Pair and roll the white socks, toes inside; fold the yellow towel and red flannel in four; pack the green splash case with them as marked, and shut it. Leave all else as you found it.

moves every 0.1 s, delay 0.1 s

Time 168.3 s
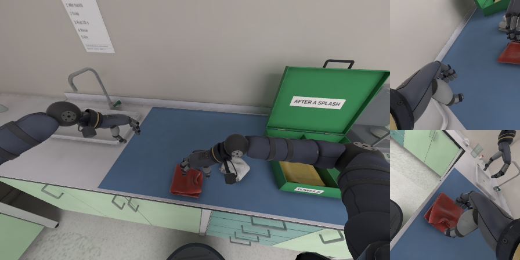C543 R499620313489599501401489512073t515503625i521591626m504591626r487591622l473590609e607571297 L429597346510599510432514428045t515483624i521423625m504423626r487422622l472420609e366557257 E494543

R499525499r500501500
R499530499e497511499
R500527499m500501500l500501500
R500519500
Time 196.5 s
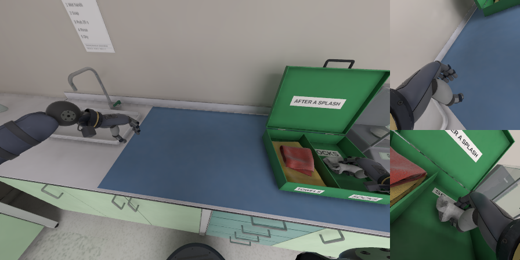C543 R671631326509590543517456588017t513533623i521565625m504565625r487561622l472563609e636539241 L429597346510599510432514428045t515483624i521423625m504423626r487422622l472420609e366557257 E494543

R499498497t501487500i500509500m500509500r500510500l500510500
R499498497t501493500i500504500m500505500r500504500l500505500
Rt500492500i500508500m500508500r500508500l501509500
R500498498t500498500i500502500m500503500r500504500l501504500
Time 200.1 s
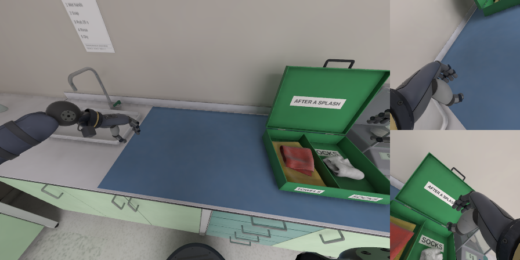C543 R650567329509580560511439579041t515519624i521575625m504576625r487576621l472578609e616498224 L429597346510599510432514428045t515483624i521423625m504423626r487422622l472420609e366557257 E494543

R501451538496500501500m500501500r500499500l500499500e486482526
R502456542498500501500t500504500i500498500m500499500e488486533
R502461546498500501500t500501500i500499500m500498500r500499500l500499500e489490539
R502464549t500504500i500498500m500498500e490495542
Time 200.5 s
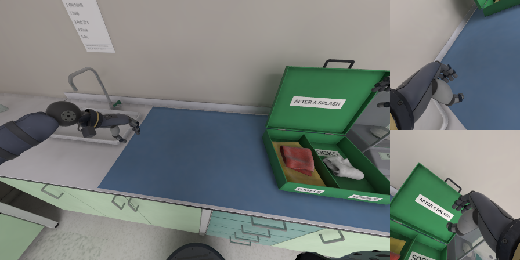C543 R651546346508583554512445583040t515520624i521574625m504576625r487575621l472577609e610489237 L429597346510599510432514428045t515483624i521423625m504423626r487422622l472420609e366557257 E494543

R501465549499501500500t500499500i500499500m500498500r500499500l500499500e489498544
R500465549499501500500e489503546
R500465549499500501500t499500500m500501500r500499500l500499500e491509547
R501467547499500501500t500501500m500499500e493515547
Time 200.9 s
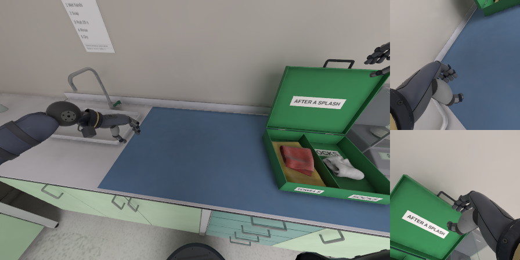C543 R651530367508585552512448584037t515521624i521572625m504573625r487574621l472576609e604488257 L429597345510599510432514428045t515483624i521423625m504423626r487422622l472420609e366557257 E494543

R502470543499500501500t500501500e495520546
R502477533e498521536
R501484521500501500500e501518524
R501491509
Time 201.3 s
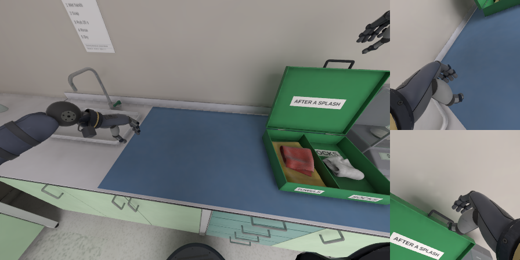C543 R651519385507587549512450586036t515521624i521572625m504572625r487573621l472575609e601496277 L429597345510599510432514428045t515483624i521423625m504423626r487422622l472420609e366557257 E494543

hold
hold
hold
R500505503
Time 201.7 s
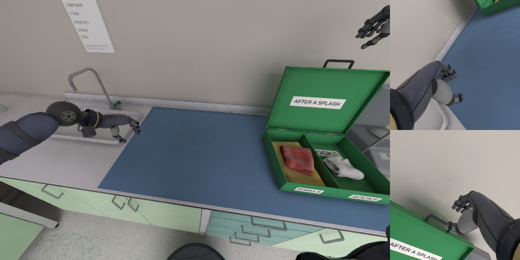C543 R651516388507587549513450586036t515521624i521572625m504572625r487573621l472575609e602499280 L429597346510599510432514428045t515483624i521423625m504423626r487422622l472420609e366557257 E494543

R501512507t500501500r500499500l500499500
R502520511t501500500
R503525514t501500500r500498500l500498500
R503527515t500505499i500498500m500499500
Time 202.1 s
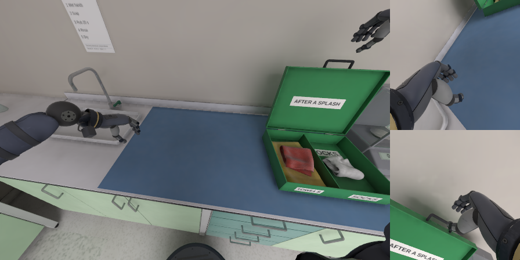C543 R652521391507587549513450586036t515522624i521572625m504572625r487573621l472575609e603501282 L429597346510599510432514428045t515483624i521423625m504423626r487422622l472420609e366557257 E494543

R502524514t500502500i500497500m500498500r500498500l500498500
R501520512t500505499m500499500
R501517510t500500501m500498500
R501512507t500503500i500498500m500499500r500499500
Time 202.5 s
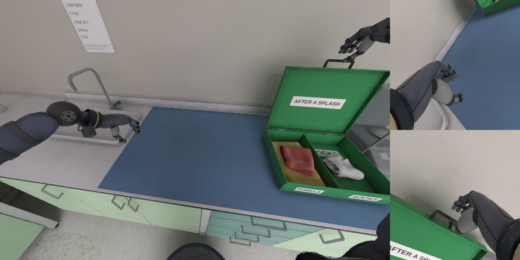C543 R652532397507587549513450586031t515525624i521570625m504571625r487571621l472573609e604508287 L429597345510599510432514428045t515483624i521423625m504423626r487422622l472420609e366557257 E494543

R501508504t500498500i500499500m500499500
hold
R500500500i500501500
hold
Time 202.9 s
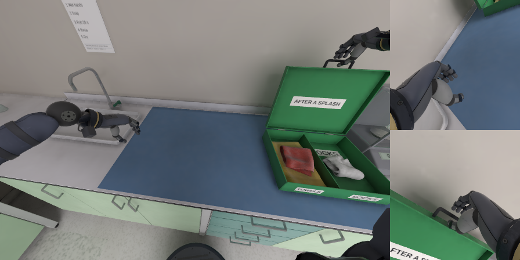C543 R653536399507587549513450586029t515525624i521569625m504570625r487570621l472573609e604511289 L429597345510599510432514428045t515483624i521423625m504423626r487422622l472420609e366557257 E494543

Rt500504500i500495500m500496500r500495500l500495500
Ri500495500
Ri500495500m500496500r500495500l500495500
Rt500503500i500495500m500496500r500495500l501494500
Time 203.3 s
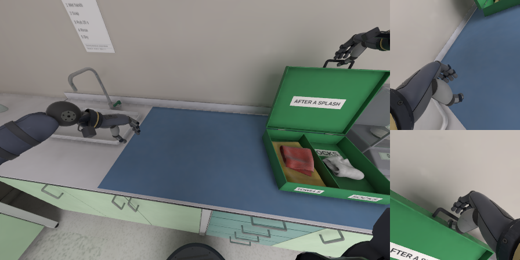C543 R653536399507587549513450586023t515527624i521565625m504566625r487565621l472568609e604511289 L429597346510599510432514428045t515483624i521423625m504423626r487422622l472420609e366557257 E494543

Rt500503500i500495500m500496500r500495500l501494500
Ri500495500m500496500r500495500l500495500
Rt499503500i500495500m500496500r500495500l500495500
Rt499503500i500495500m500496500r500495500l500495500
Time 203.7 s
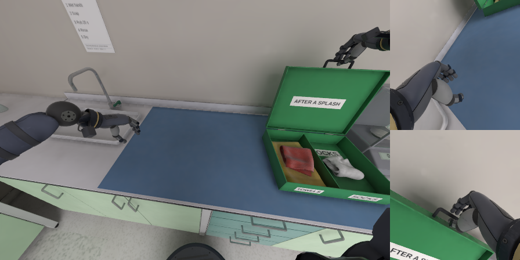C543 R653536399507587549513450586015t516530624i521559626m504562625r487559621l472562609e604511289 L429597346510599510432514428045t515483624i521423625m504423626r487422622l472420609e366557257 E494543

Rt500504500i500494500m500496500r500495500l500495500
Rt500499500i500494500m500496500r500495500l500495500
Rm500496500r500495500l500495500
Ri500499499m500495500r500499500l500497500
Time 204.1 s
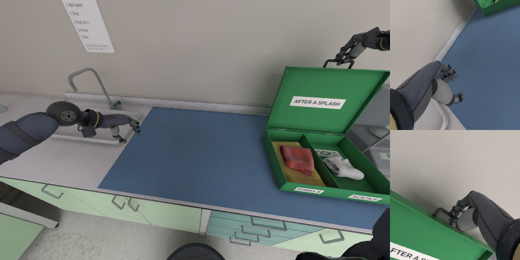C543 R653536399507587549513450586009t515531624i521554626m504557625r487554622l472555609e604511289 L429597346510599510432514428045t515483624i521423625m504423626r487422622l472420609e366557257 E494543

Rm500495500
Rt500502500i500497499m500501500r500499499l500497500
Rt501510498i499492498m500500499r501498499l500496500
Rt502518495i499488496m500498498
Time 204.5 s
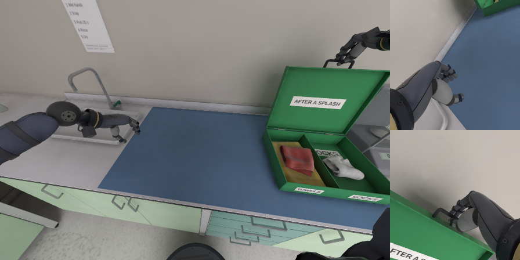C543 R653536399507587549513450586008t515530624i521553626m504554625r487553622l472552610e604511289 L429597345510599510432514428045t515483624i521423625m504423626r487422622l472420609e366557257 E494543

Rt502522493i499486495m500495498r501497499
Rm500496498
Rt502521493i498485494m500495498
Rr500496498
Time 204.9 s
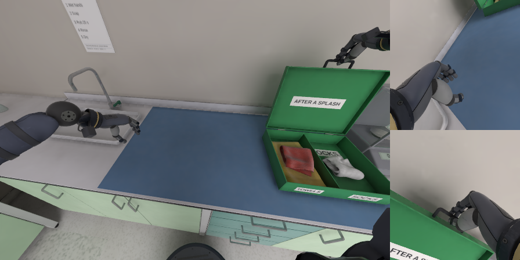C543 R653536399507587549513450586004t515533624i520552626m504553625r488553622l472549609e604511289 L429597346510599510432514428045t515483624i521423625m504423626r487422622l472420609e366557257 E494543

hold
Rt502521492
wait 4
R501499499
hold
hold
R500498492r501498499
R499497482501500500500
R497495469
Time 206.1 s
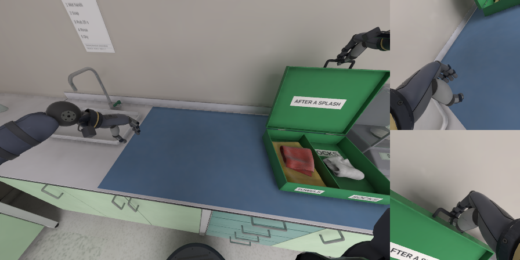C543 R653535398507587549512450586004t515533624i519552626m504553625r487553621l472549609e605509287 L429597345510599510432514428045t515483624i521423625m504423626r487422622l472420609e366557257 E494543

R496495458501500500500
R495497452502500500500
R494499451502500500500
R494503451501500500500
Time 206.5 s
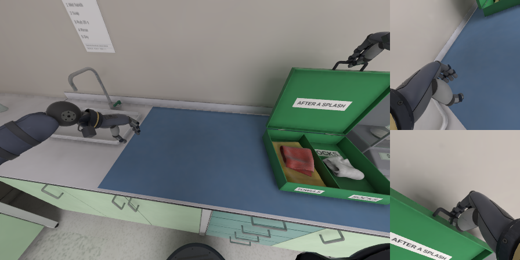C543 R650533380508585553512447584004t515533624i519551626m504553625r488553621l472549609e611495261 L429597346510599510432514428045t515483624i521423625m504423626r487422622l472420609e366557257 E494543

R494505451501500500500
R494508451501500500500
R494510452501500500500
R495513452501500500500
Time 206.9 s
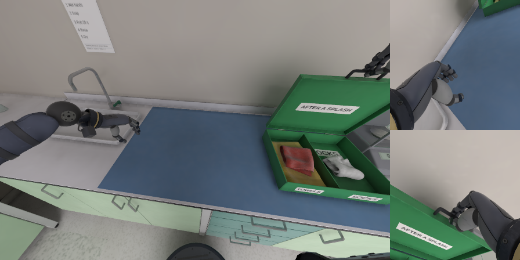C543 R647535361508583555512445583003t515533624i519551626m504552624r488553621l472549609e614493242 L429597345510599509432514428045t515483624i521423625m504423626r487422622l472420609e366557257 E494543

R495516453501500500500
R495518455501500500500
R495520456501500500500t500520493m500497499r500499500
R495523456501500500500
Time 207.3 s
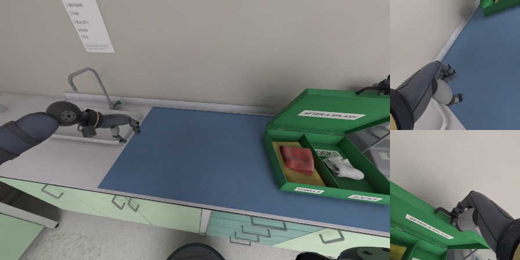C543 R644542341509582557511442581003t515534624i519550625m504552624r488553621l472549609e617499220 L429597346510599510432514428045t515483624i521423625m504423626r487422622l472420609e366557257 E494543

R495526458501500500500
R496528460501500500500
R496530461501500500500r500498499
R496532463502500500500
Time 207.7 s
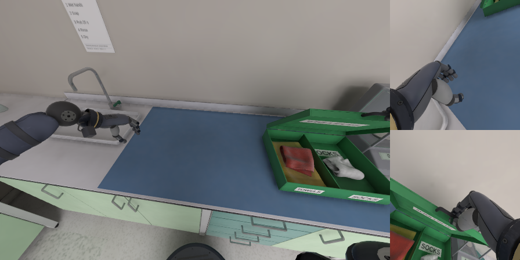C543 R642554323509580559511440579002t515534624i519550625m504551624r488553622l472549609e617511200 L429597345510599509432514428045t515483624i521423625m504423626r487422622l472420609e366557257 E494543

R496534465
R496536467501500500500
R497537469501500500500
R497539472501500500500
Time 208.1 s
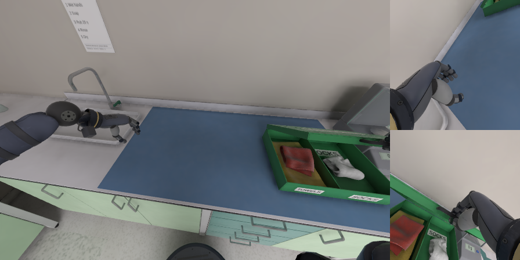C543 R640570308509578561511438578001t515534624i519550625m504551624r487553621l472549609e615529185 L429597345510599509432514428045t515483624i521423625m504423626r487422622l472420609e366557257 E494543

R497539475501500500500
R498532480501500500500
R499524486e493516492
R499520488500500500500e496502497 Le500499500
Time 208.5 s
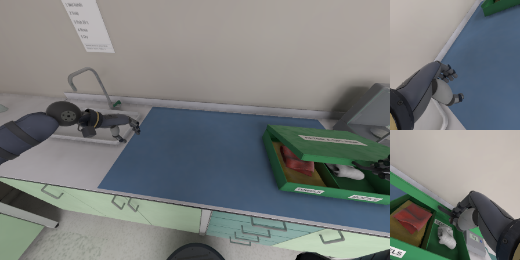C543 R638587299509577564511436576001t515535624i519550625m504551624r487553621l472549609e610546176 L429597345510599509432513428045t515483624i521423625m504423626r487422622l472420609e366557257 E494543

R499519489e498496498
R499525488501500500500e499499499
R499533486t500519493i501486494l501498499e500508500
R499532488501500500500e499512499
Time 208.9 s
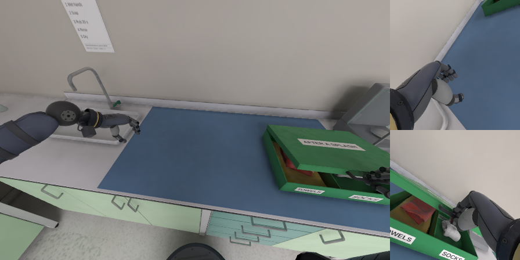C543 R637597295509576565511435575000t514535624i519550625m504551624r487553621l472549610e609549175 L429597345510599510432514428045t515483624i521423625m504423626r487422622l472420609e366557257 E494543

R499525490i498489495l500498499e499512500
R499519491501500500500i494495498m501499499e498511499
R499516492i495493497e499508500
R501515493t502518493i498489495l503498499e500507501
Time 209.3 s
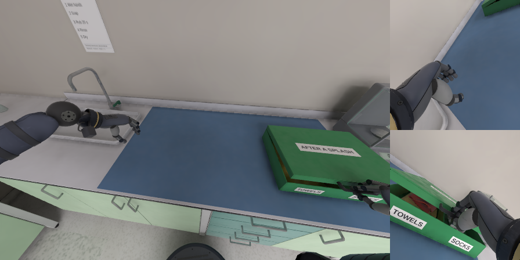C543 R637610293509574566510433574000t513535624i522550625m504551624r487552621l471550609e609557175 L429597345510599509432513428045t515483624i521423625m504423626r487422622l472420609e365557257 E494543

R501515494i498487494l504497499e499506499
R501512494500501501500e499505500
R501510494e500501500
R502508494t503515495i498486495r500497499
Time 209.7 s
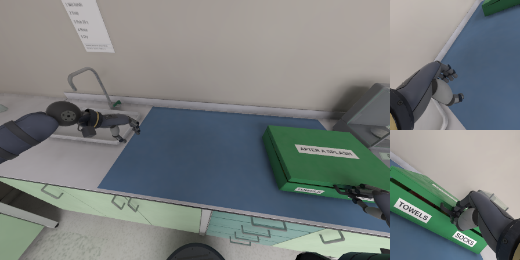C543 R637615292510573567510432573000t513537623i522551626m505551624r487553622l471551610e609561176 L429597345510599510432514428045t515483624i521423625m504423626r487422622l472420609e366557257 E494543

hold
hold
hold
R501503495
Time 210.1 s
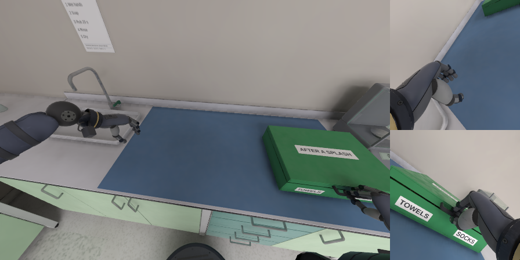C543 R637617292510573567510432573000t514537624i524551626m505551624r487553622l472551610e609561176 L429597345510599509432513428045t515483624i521423625m504423626r487422622l472420609e366557257 E494543

R501504495
R501506496
R502507497t504515494r501497499l504496498
R502506498
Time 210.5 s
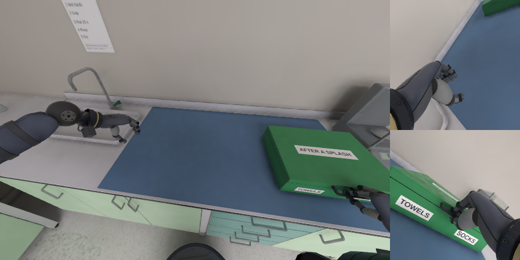C543 R637618292510573567510432573000t514537624i524551626m505551624r487553622l472551610e609562176 L429597345510599510432514428045t515483624i521423625m504423626r487422622l472420609e366557257 E494543

R502506498
hold
Ri495485494m500499500r500497499l503497498
hold
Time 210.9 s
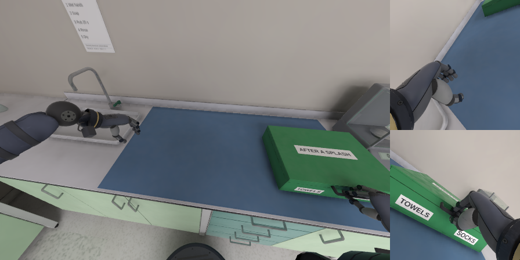C543 R637618293510573567510432573000t515538623i524551626m505551624r487553622l473551609e610563177 L429597346510599510432514428045t515483624i521423625m504423626r487422622l472420609e366557257 E494543

Ri498484493
Rm500498499l504498499
hold
Rt504511496i503487495l503499499
R502504496t501504499i501496499m500501500r500499500l500499500
